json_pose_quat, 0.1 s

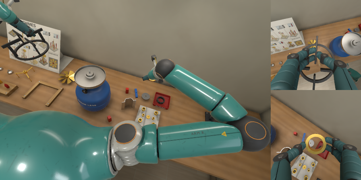R 477 -330 987, 61 1 -79, 36 -89 26, 48, tips 0 -34 145, 12 32 147, -12 31 146. L 492 257 1129, 41 -22 -89, -49 -87 -1, 0, tips 0 8 145, 12 -7 146, -12 -7 146. Camera -41 -218 1502, 62 -4 -79, 9 -99 11
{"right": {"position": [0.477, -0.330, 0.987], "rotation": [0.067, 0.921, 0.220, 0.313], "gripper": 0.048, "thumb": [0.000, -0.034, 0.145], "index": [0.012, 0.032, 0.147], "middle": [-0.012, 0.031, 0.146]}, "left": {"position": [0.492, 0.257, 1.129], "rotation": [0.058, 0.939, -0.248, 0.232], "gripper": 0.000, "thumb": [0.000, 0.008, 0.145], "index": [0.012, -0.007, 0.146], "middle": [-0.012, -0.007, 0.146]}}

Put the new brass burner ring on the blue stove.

{"right": {"position": [0.475, -0.280, 1.006], "rotation": [0.046, 0.916, 0.270, 0.293], "gripper": 0.033, "thumb": [0.000, -0.022, 0.143], "index": [0.012, 0.021, 0.145], "middle": [-0.012, 0.020, 0.144]}, "left": {"position": [0.492, 0.257, 1.130], "rotation": [0.058, 0.939, -0.248, 0.230], "thumb": [0.000, -0.025, 0.123], "index": [0.012, 0.021, 0.129], "middle": [-0.012, 0.025, 0.124]}}
